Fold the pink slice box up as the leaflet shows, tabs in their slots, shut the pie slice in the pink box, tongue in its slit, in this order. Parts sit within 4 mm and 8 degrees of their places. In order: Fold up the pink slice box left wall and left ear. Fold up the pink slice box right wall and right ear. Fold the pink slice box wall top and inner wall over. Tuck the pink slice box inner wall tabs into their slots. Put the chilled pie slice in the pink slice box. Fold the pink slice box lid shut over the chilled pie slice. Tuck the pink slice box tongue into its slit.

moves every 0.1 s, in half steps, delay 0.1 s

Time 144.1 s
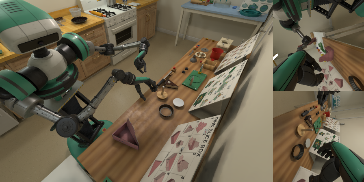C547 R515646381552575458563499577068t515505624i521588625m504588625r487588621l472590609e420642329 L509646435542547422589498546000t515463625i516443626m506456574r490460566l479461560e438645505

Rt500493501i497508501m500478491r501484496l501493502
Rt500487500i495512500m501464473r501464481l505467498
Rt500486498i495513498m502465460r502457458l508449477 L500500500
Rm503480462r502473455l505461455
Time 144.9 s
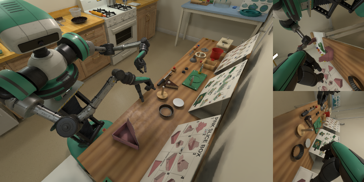C547 R515646381552575458563499577071t515488623i515605624m506543577r490540570l479538563e420642329 L509646435542547422589498546000t515463625i516443626m506456574r490460566l479461560e438645505

Ri500501500r500500498
Rr500500498l500500499
Rr500500498
Rr500500498 B500501500
B503508502
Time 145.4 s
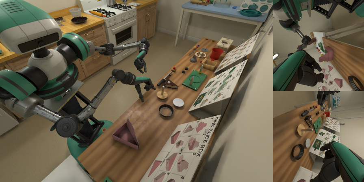C547 R515646381552575458563499577072t515488623i515606624m506544574r490540567l478539560e420642329 L509646435542547422589498546000t515463625i516443626m506456574r490460566l479461560e438645505

B506519504
B510530506
B513540508
B516550511
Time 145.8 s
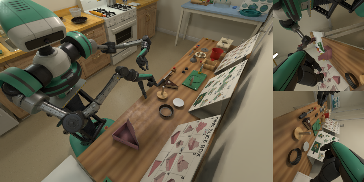C547 R523646393553575459562499578072t515488623i515606624m506544574r490540566l478539560e429642340 L516646447543547423588498548000t515463625i516443626m506456574r490460566l479461560e444645516

B518557512
B519560513
B519562513
B519562513
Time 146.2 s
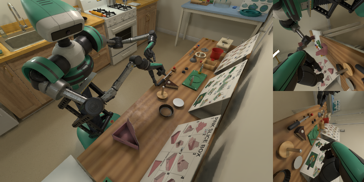C547 R540646420554575461559499581072t515488623i515606624m506544574r490540566l478539560e448642363 L531646474546547425586498551000t515463625i516443626m506456574r490460566l479461560e456645540

B519559512
B517553511
B514545510
B511536508
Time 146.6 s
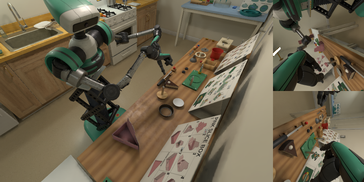C547 R555647445555575463556500583072t515488623i515606624m506544574r490540566l478539560e464642384 L544647499548547426584499554000t515463625i516443626m506456574r490460566l479461560e466645562

B508525505
B505513503
hold
hold
